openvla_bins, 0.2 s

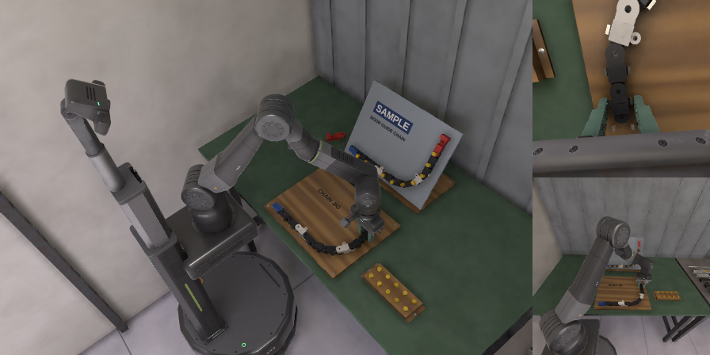R 338 190 1571, 15 63 76, -58 -57 59, 34. Base. Camera 1393, -15 -64 -76

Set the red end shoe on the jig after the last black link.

127 124 123 127 127 127 79 128 128 128
